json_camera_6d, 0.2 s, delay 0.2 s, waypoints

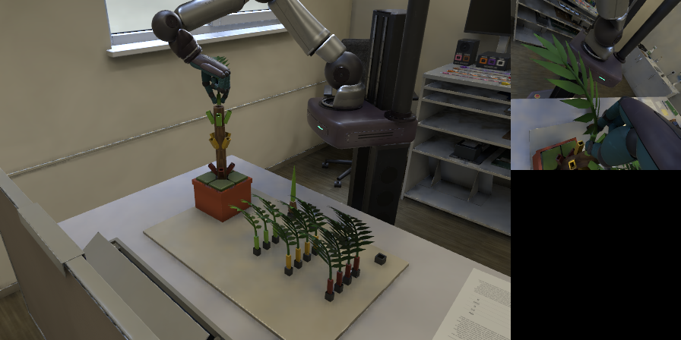R -106 -203 1129, 4 88 48, 100 -6 2, 0, tips 16 37 124, 16 59 125, 7 45 63, -10 43 56, -22 42 51. Base. Camera 673, -1 -89 -45
{"arm": {"position": [-0.106, -0.203, 1.129], "rotation": [-0.051, -0.477, 0.878, 0.998, -0.061, 0.025], "gripper": 0.000, "thumb": [0.016, 0.037, 0.124], "index": [0.016, 0.059, 0.125], "middle": [0.007, 0.045, 0.063], "ring": [-0.010, 0.043, 0.056], "little": [-0.022, 0.042, 0.051]}, "base": [0.000, 0.000, 0.000]}

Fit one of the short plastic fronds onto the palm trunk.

{"arm": {"position": [-0.106, -0.199, 1.129], "rotation": [-0.051, -0.477, 0.877, 0.998, -0.061, 0.025], "gripper": 0.001, "thumb": [0.018, 0.049, 0.120], "index": [0.018, 0.048, 0.121], "middle": [0.007, 0.045, 0.063], "ring": [-0.010, 0.044, 0.055], "little": [-0.021, 0.042, 0.051]}, "base": [-0.001, 0.000, 0.000]}
